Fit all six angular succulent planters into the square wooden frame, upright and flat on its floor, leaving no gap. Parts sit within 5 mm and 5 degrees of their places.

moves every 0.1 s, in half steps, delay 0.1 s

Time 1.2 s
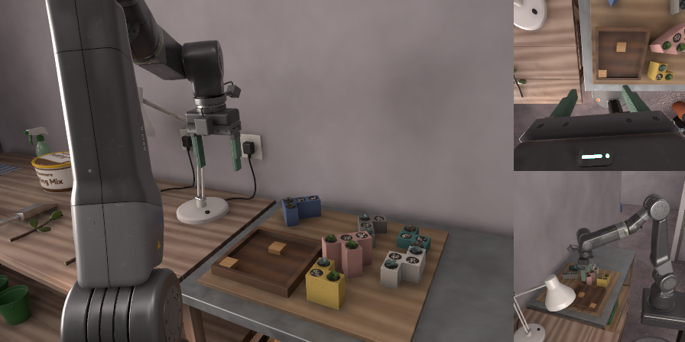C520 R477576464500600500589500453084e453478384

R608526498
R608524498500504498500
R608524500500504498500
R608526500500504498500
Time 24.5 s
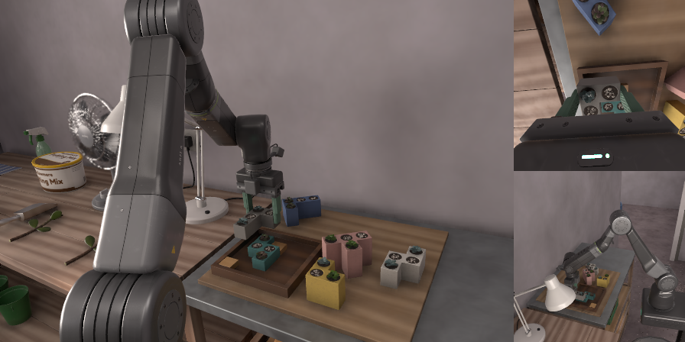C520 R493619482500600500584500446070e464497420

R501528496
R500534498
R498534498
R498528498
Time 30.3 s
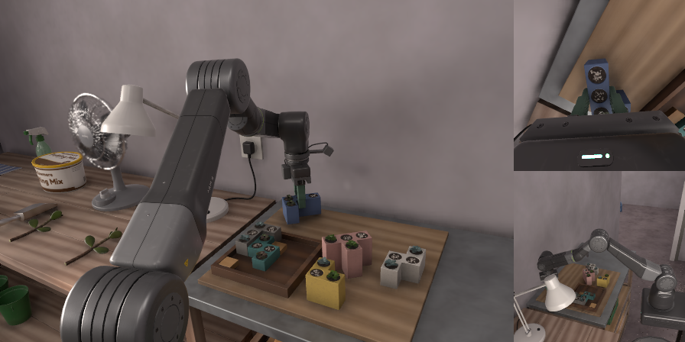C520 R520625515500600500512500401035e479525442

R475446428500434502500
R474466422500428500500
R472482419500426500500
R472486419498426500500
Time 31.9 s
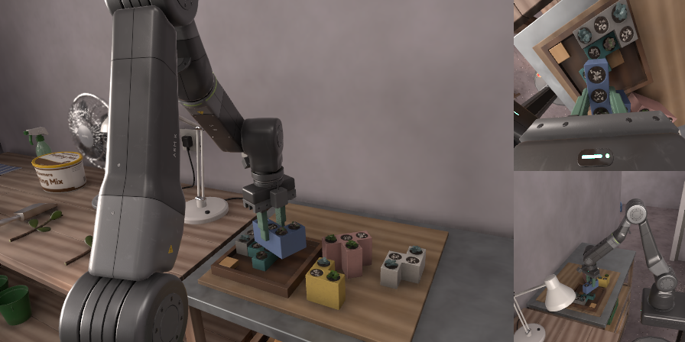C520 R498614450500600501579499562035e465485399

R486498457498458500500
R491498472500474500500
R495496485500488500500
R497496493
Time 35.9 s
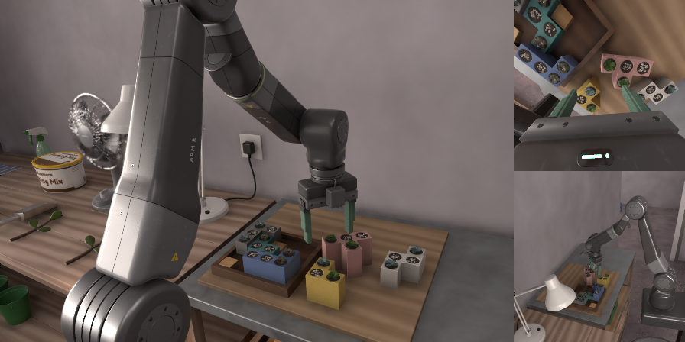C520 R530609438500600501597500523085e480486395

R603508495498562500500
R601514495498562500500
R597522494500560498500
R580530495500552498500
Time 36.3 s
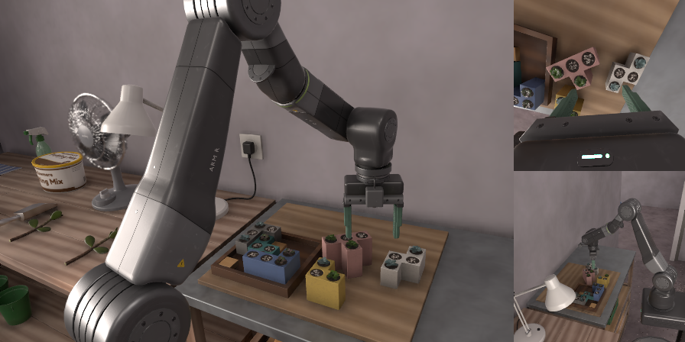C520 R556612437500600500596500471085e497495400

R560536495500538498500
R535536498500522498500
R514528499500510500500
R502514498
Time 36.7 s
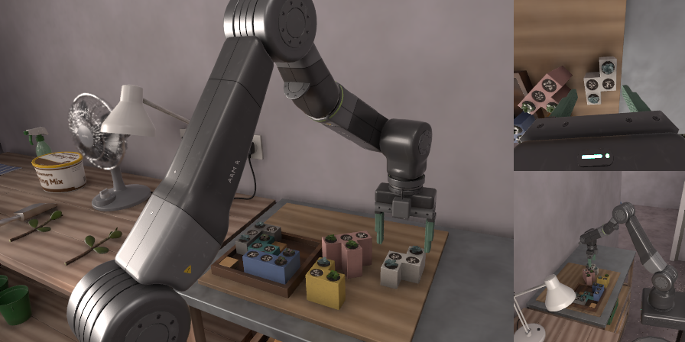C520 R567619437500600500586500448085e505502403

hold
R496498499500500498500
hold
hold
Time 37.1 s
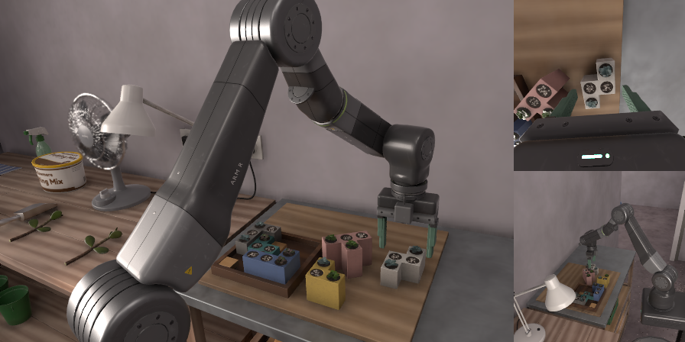C520 R567620437500600500585500448085e505502403

hold
hold
R496498499
hold
R496498499
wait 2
R498516500
R498534500
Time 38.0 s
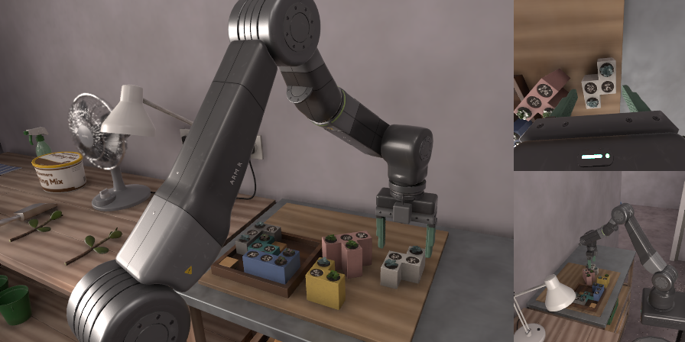C520 R567621437500600500585500448085e505503403

R496538499
R496530499
R498516500
hold
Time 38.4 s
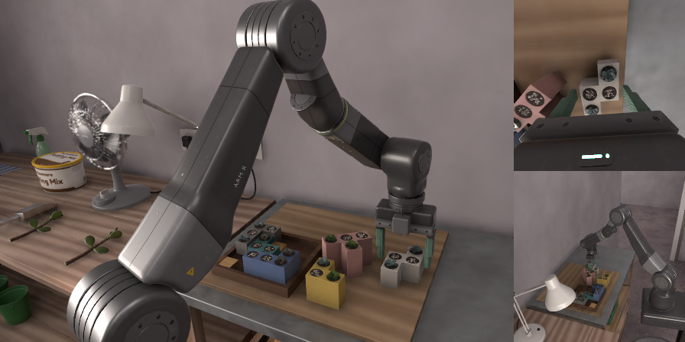C520 R567628437500600500585500448085e507505405

hold
R498496498502500500460
R498498500502500500460
R498498500500500500460
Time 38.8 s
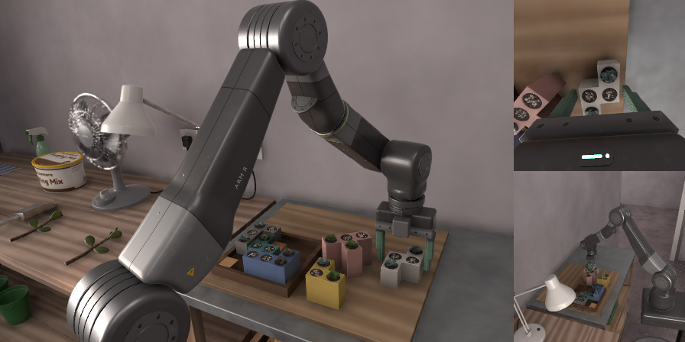C520 R567628437500600500585500448085e508506405

hold
hold
R496498497500500500460
R496498497500500500490
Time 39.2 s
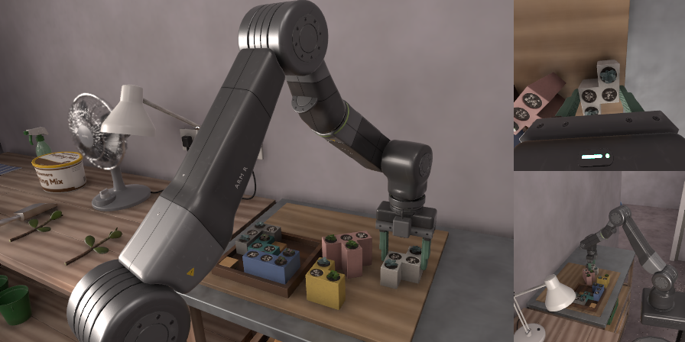C520 R567628437500600500585500448070e508506405

R498498500500500500490
R498498500500500500490
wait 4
R496480499
R494458501
R487432502
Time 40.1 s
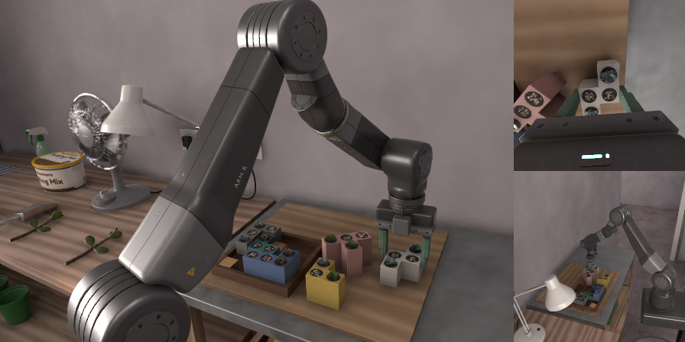C520 R567626437500600500585500448071e507505405

R477414506
R455410510
R438418515
R423438520500502500500
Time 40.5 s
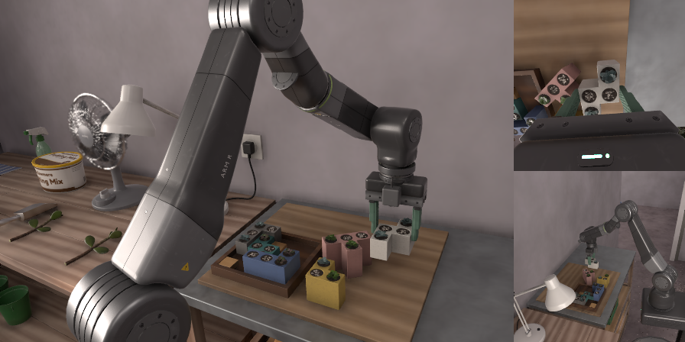C520 R558607439500600500585500448071e495494399

R412456524
R404472525
R399484526
R399494526
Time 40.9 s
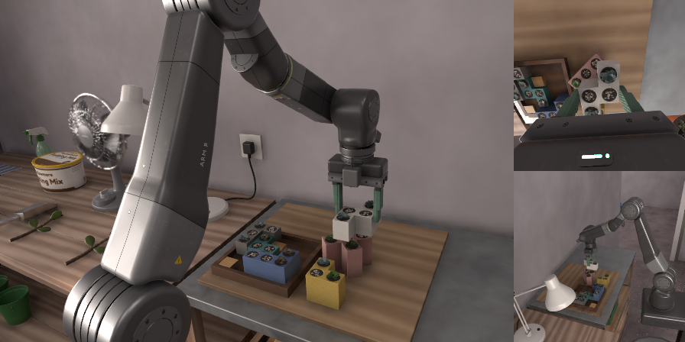C520 R539601445500600500585500447071e482487396

R399498526500502500500
R402502524
R404506525
R415512520
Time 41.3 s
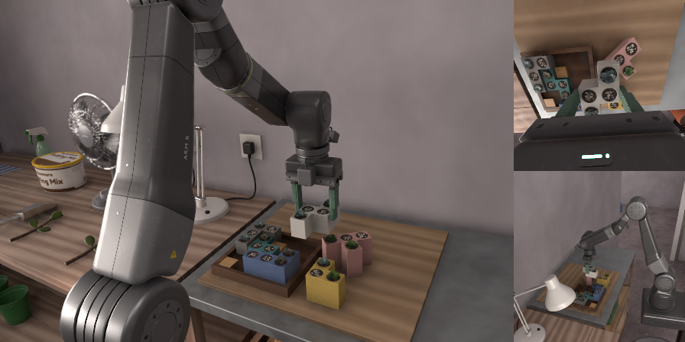C520 R520602450501600500584499446071e474485396

R432516518
R455518510
R475518503
R490508500
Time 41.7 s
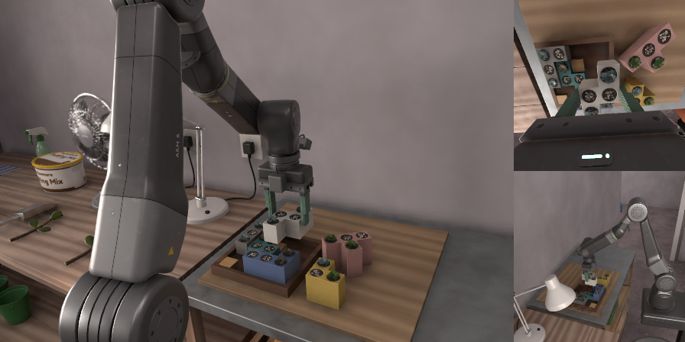C520 R507606453500600500584500446071e468484398

hold
hold
R500498498
hold
R500502498
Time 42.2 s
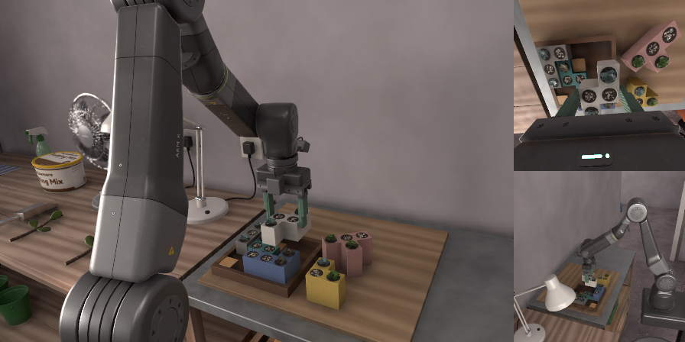C520 R507607453500600500584500446071e468485398

R500512498
R500524498
R500532500
R500536498
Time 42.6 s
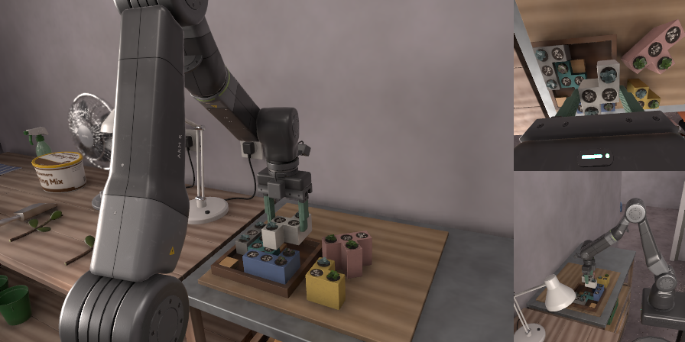C520 R507611453500600500584500446071e469487402

R498538498
R498540498
R498542498
R500538498
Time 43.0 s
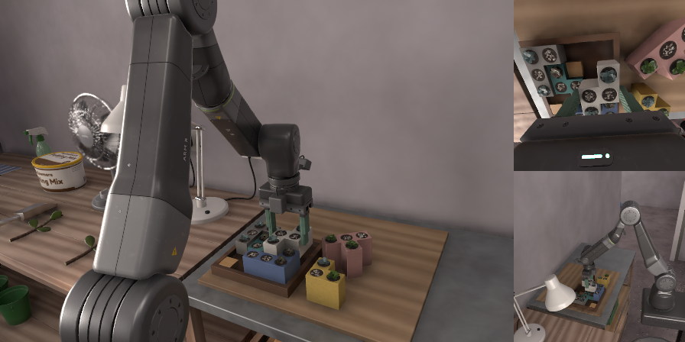C520 R507619454500600500584500446071e471489406

R500528498
R498516498
hold
R498500500500502498500
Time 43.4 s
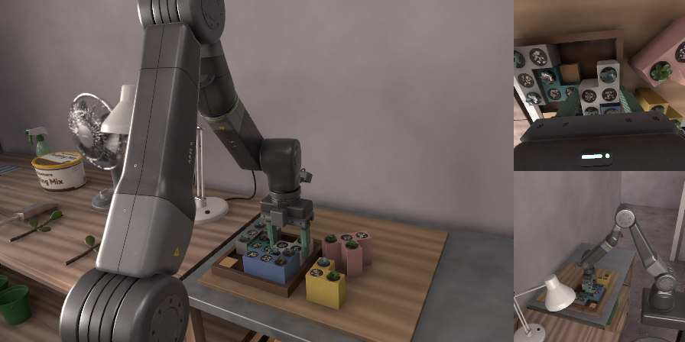C520 R507626453500600500584500447071e473492411

hold
hold
R500500500
R500502500500500500510
R500502498500500500505
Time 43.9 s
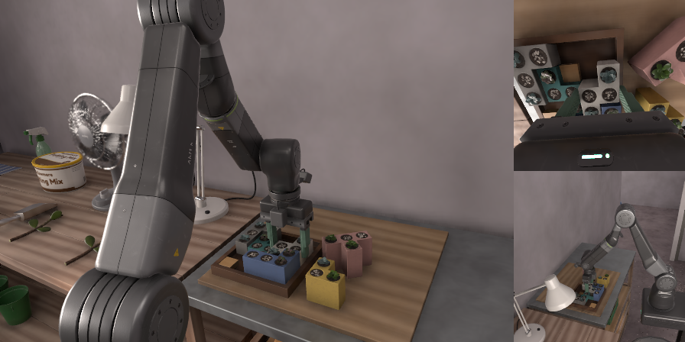C520 R507626453500600500584500446071e473492411

hold
hold
hold
hold
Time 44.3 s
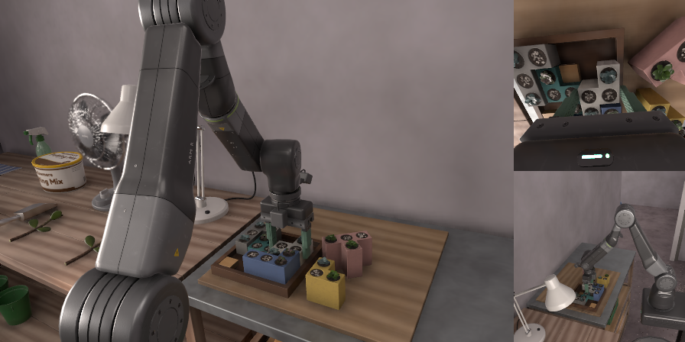C520 R507627453500600500584500446076e473493411

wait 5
R500498498
hold
hold
hold
R500482500
R501464496
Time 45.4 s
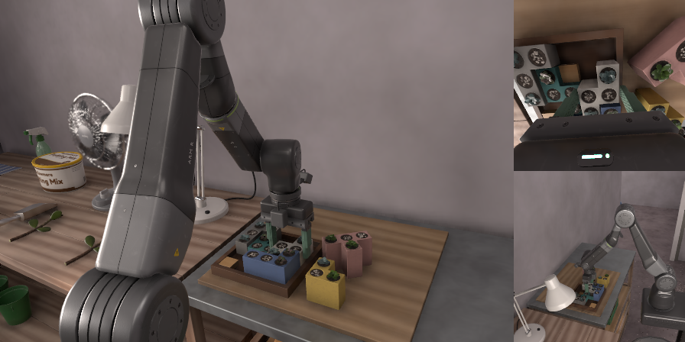C520 R507626453500600500584500446076e473493411

R507446483
R514440468500500500509
R527450444
R538468426
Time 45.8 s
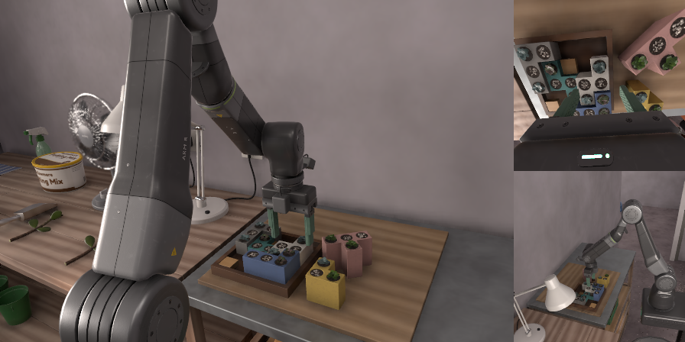C520 R509615449500600500584500446077e471487403

R545486415
R545496415
R539500424
R532504437
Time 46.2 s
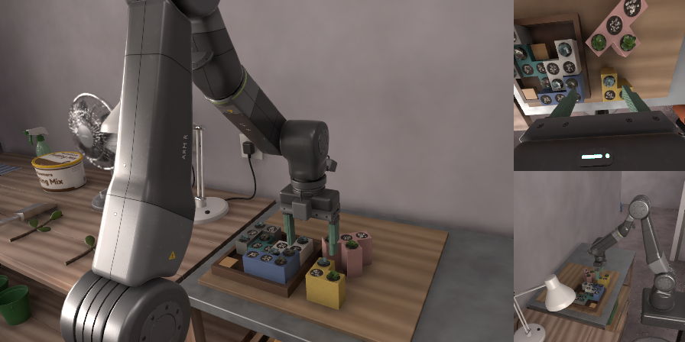C520 R519612431500600500584500446085e474483392

R521506455
R511508472
R507504487
hold
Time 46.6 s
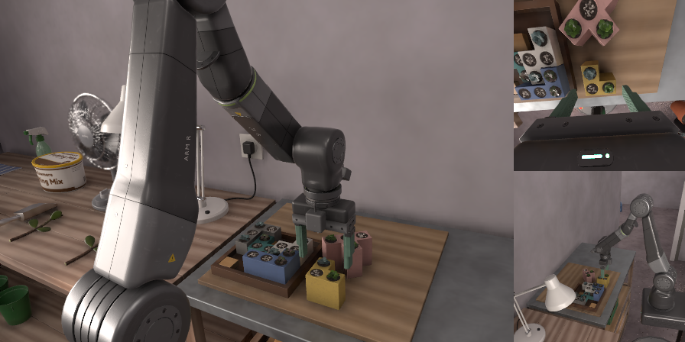C520 R523614423500600500584500446085e476483389

hold
R498500500
hold
hold
hold
R498500500
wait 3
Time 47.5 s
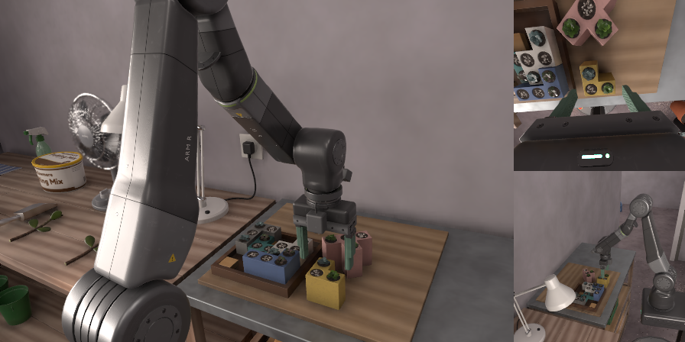C520 R523614423500600500584500446085e477483389

R498514498
R498532498
R498544500
R498546500
R498538500
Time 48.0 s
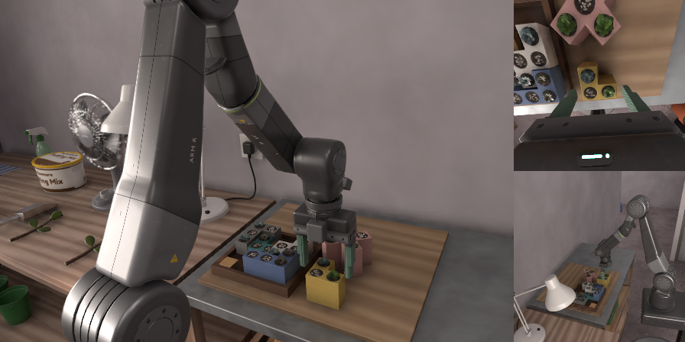C520 R523620423500600500584500446085e480485393

R498526500
R498512498
hold
hold
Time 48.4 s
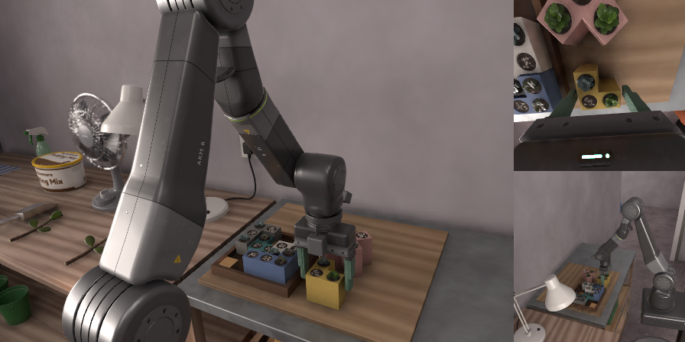C520 R523626423500600500584500446085e483488397

R498498500500500500460
R500498500500500500460
R500500500500500500460
R498500498
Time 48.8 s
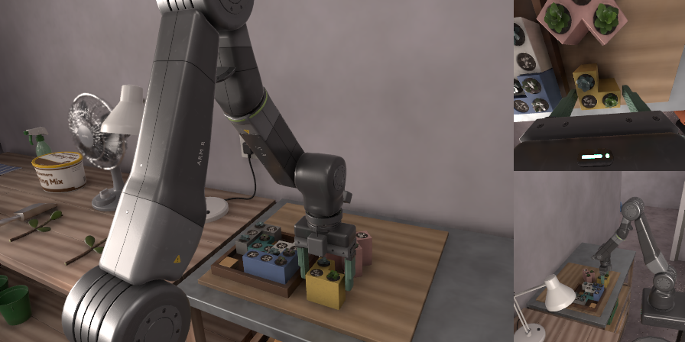C520 R523626423500600500584500446070e483488397

R498500498500500500490
R498500498500500500490
R498500498500500500490
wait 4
R498478500500498500500
R495454503500494500500
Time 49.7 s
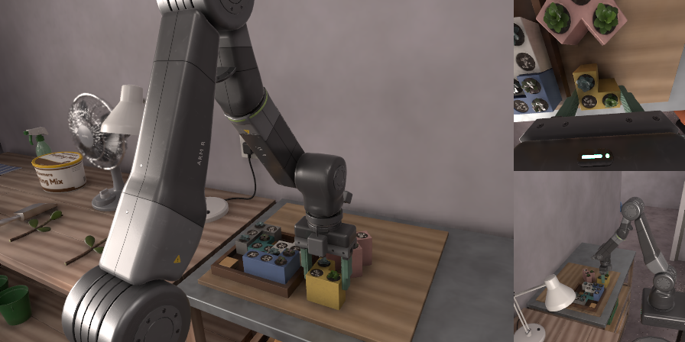C520 R523626423500600500584500446070e483488397

R486424510502476500500
R477408516502456500500
R467414524500438500500
R462434529500428500500
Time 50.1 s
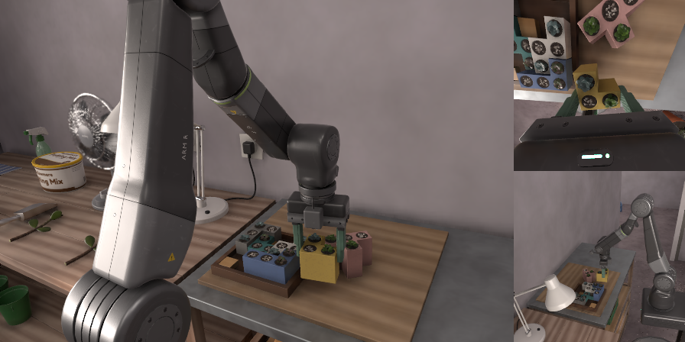C520 R520610425500600500594500467070e475482388

R461454531500422500500
R462468529502422500500
R460478529502422500500
R460482531500422500500
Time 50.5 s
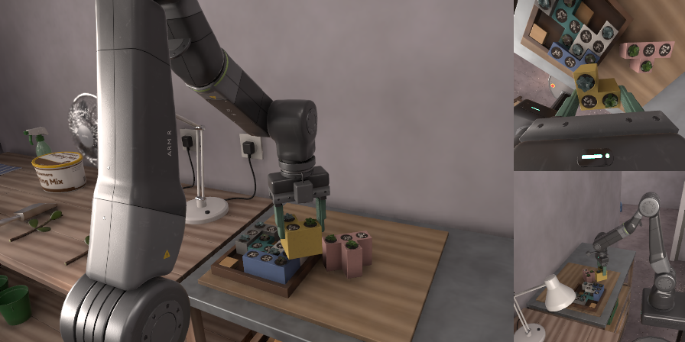C520 R512601432500600500597500524070e467479383

R460486531500422500500
R460490531500422500500
R462494529500422500500
R462496529500422502500
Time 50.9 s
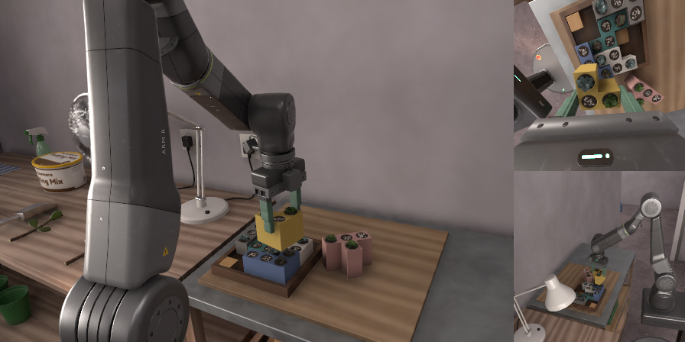C520 R503599439500600500567500574070e463478383

R460498529500422502500
R460498529502422500500
R460500529502422500500
R460500529500422500500
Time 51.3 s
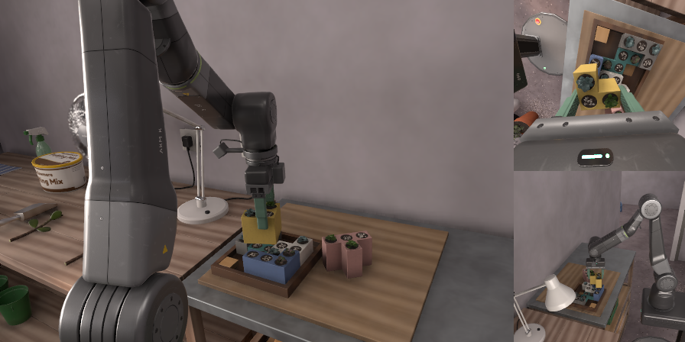C520 R495599446500600500515500599070e460479386

R462502529500422500500
R462504529500422502500
R460508529500422502500
R462510529500422500500
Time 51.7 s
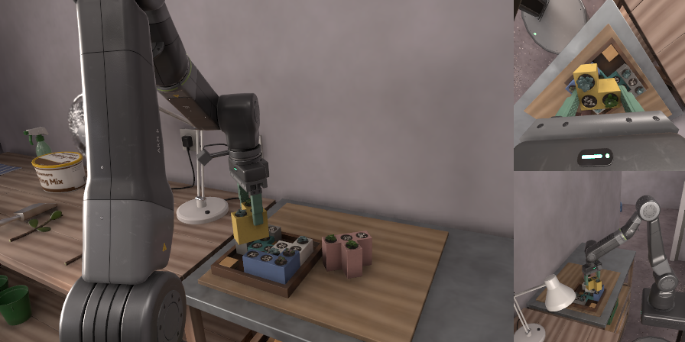C520 R486600453500600500458500591070e458480390

R465514526502430500500
R470518521502440500500
R479524514500458500500
R488522508500476500500
